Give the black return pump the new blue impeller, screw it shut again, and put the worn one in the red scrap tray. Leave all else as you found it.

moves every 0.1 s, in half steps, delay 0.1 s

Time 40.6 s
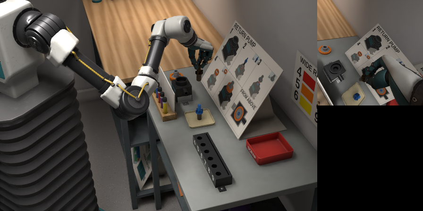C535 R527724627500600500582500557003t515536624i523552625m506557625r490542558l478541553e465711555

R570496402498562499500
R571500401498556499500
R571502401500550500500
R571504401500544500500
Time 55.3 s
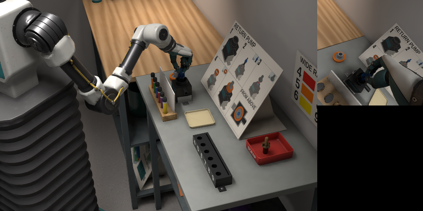C535 R509741652501600500586499552004t515537624i524556625m507556625r490542558l479541553e437730589

R497504500
R497500500
hold
hold
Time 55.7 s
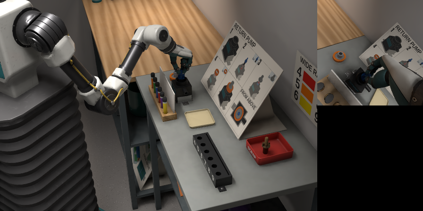C535 R509742652501600500586499552004t515537624i524556625m507556625r490542558l479541553e437730589

R497504500
R497510500
R497516500
R497516500
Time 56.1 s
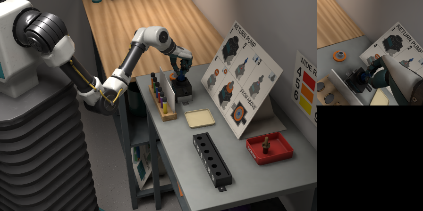C535 R509744652501600500586499552004t515537624i524556625m507556625r490542558l479541553e436730589

R497516500
R497514500
R498510499
R497506500
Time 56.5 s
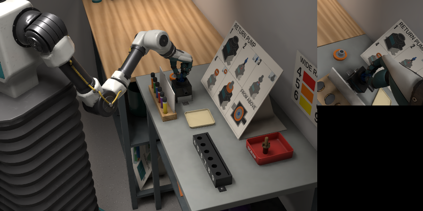C535 R509748652501600500586499552004t515537624i524556625m507556625r490542558l479541553e435731588

hold
hold
hold
Rt500503499i500498499m500498499
Rt500501500i500499500m500499500
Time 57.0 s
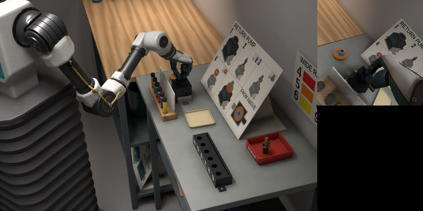C535 R509749652502600500586499552004t515537624i524556625m507556625r490542558l479541553e435731588

Rt500498500i500502500m500502500
Rt500496500i500505500m500504500
R498498499t500492500i500509500m500509500r500500502l500500502
Rm500508500r500499504l500498503
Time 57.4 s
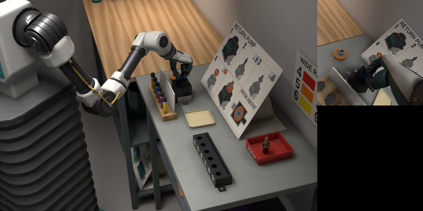C535 R509749652501600500586499552011t515534625i524560625m507560625r490542558l479541553e435731588

Ri500504500m500504500r500499505l501498503
Rr500499504l501499503
Rr500499503
Rl500500502
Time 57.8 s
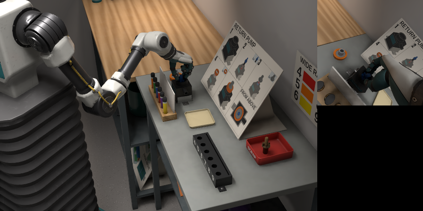C535 R509749652501600500586499552022t515528625i524565625m507565625r490540564l479539558e435731588

Rr500500502
Rl500500501
R497488500l500500501
R497474500500500503500
R497458503
R498448506499498502500
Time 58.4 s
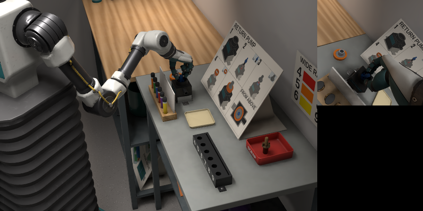C535 R509747652501600500586499552022t515528625i524565625m507565625r490540566l479539559e436731588

R496450523500492500500
R491464550500482500500
R486484578500468500500t500495500i500505500m500505500
R484498599500452500500
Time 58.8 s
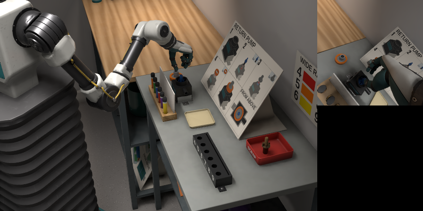C535 R508739656500600500583500556022t515528625i524565625m507565625r490540566l479539559e438728594

R485514608500444500500
R485530610500438500500
R485548598501442498500
R488560576503450500500
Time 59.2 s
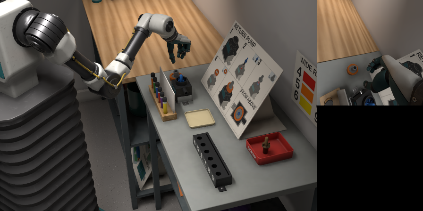C535 R506741677500600499558501582032t515523625i524570625m507570625r490540566l479539559e439723607

R490560549503464500500
R493548523501478498500
R496532507501490498500
R497518500
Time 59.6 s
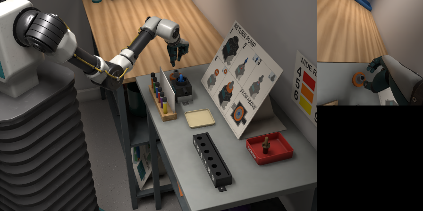C535 R504753688500600500534500594032t515523625i524570625m507570625r490540566l479539559e441719612

R498508499
hold
R497498500
hold
